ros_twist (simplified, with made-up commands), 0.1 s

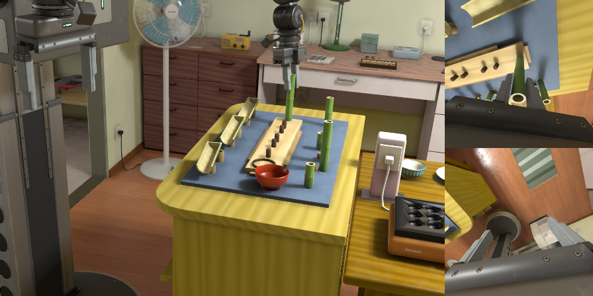R 453 -358 367, 0 0 -100, 0 -100 0, 110. L 391 630 146, 16 -4 -99, 24 97 0, 27. Base. Camera 1111 -947 629, -48 79 -38, 85 53 3

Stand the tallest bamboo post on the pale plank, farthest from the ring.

right_twist: {linear: {x: 0.000, y: 0.000, z: 0.000}, angular: {x: 0.00, y: 0.00, z: 0.00}}
right_gripper: {position: 0.110}
left_twist: {linear: {x: 0.000, y: 0.000, z: 0.000}, angular: {x: 0.00, y: 0.00, z: 0.00}}
left_gripper: {position: 0.033}
cmd_vel: {linear: {x: 0.000, y: 0.000}, angular: {z: 0.00}}
